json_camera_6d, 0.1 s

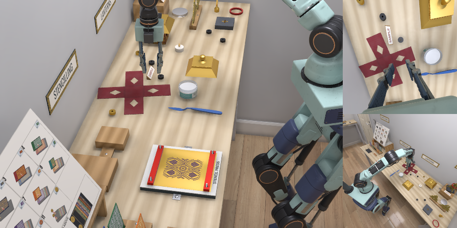R -72 -171 1891, 2 78 63, 100 2 -6, 41. Base. Camera 1157, -3 -78 -63
{"arm": {"position": [-0.072, -0.171, 1.891], "rotation": [0.057, -0.626, 0.778, 0.998, 0.019, -0.057], "gripper": 0.041}, "base": [0.000, 0.000, 0.000]}

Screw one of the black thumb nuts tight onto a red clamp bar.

{"arm": {"position": [-0.073, -0.208, 1.944], "rotation": [0.039, -0.633, 0.774, 0.999, 0.008, -0.044], "gripper": 0.041}, "base": [0.000, 0.000, 0.000]}
